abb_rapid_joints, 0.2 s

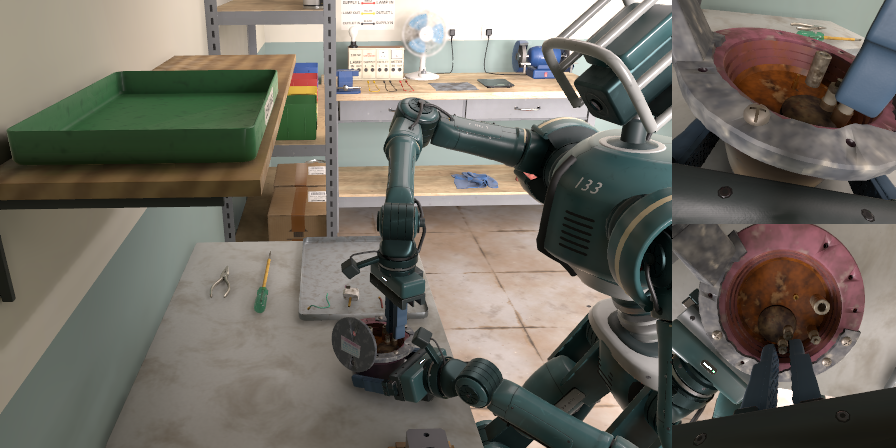R joints 106 7 -112 93 -74 70 57, 417 28 99, -1 0 -100, 39 -92 0, 12. L joints 1 26 -33 116 -151 28 -5, 450 35 24, 70 -65 -29, -68 -74 2, 99. Torso joints 352. Base. Camera 568 956 703, -4 -92 -39, -100 5 -1
T_ROB_R: MoveAbsJ [105.9,7.1,-112.0,92.9,-73.8,69.9,57.0], vmax, fine, tool0;
T_ROB_R: g_MoveTo 12.5;
T_ROB_L: MoveAbsJ [0.6,26.0,-32.5,116.4,-151.4,28.4,-5.1], vmax, fine, tool0;
T_ROB_L: g_MoveTo 98.8;
Set_torso [351.8];
Set_base [0.0,0.0,0.0];

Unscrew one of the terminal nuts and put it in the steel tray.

T_ROB_R: MoveAbsJ [106.8,6.7,-113.0,92.9,-72.9,68.9,70.8], vmax, fine, tool0;
T_ROB_R: g_MoveTo 22.5;
T_ROB_L: MoveAbsJ [0.6,26.1,-32.6,116.5,-151.4,28.4,-5.2], vmax, fine, tool0;
T_ROB_L: g_MoveTo 88.9;
